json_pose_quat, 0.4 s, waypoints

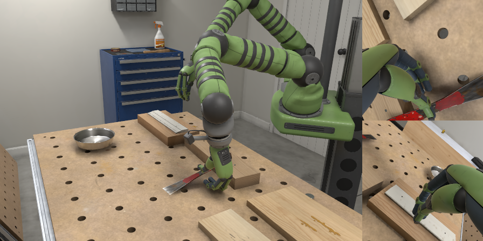R 513 310 145, 6 12 -99, 47 87 14, 0, tips 15 34 146, 23 45 144, 6 44 143. L 324 724 30, 44 -54 -72, 68 -33 66, 31, tips 12 -6 145, 24 -51 144, 6 -52 144. Camera 148 1539 502, 28 -90 -34, -95 -30 1
{"right": {"position": [0.513, 0.310, 0.145], "rotation": [0.016, 0.243, 0.967, 0.069], "gripper": 0.000, "thumb": [0.015, 0.034, 0.146], "index": [0.023, 0.045, 0.144], "middle": [0.006, 0.044, 0.143]}, "left": {"position": [0.324, 0.724, 0.030], "rotation": [0.367, 0.814, 0.445, 0.067], "gripper": 0.031, "thumb": [0.012, -0.006, 0.145], "index": [0.024, -0.051, 0.144], "middle": [0.006, -0.052, 0.144]}}

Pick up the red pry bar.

{"right": {"thumb": [0.015, 0.037, 0.146], "index": [0.022, 0.042, 0.142]}, "left": {"position": [0.350, 0.701, 0.024], "rotation": [0.368, 0.819, 0.435, 0.061], "thumb": [0.012, -0.005, 0.146]}}
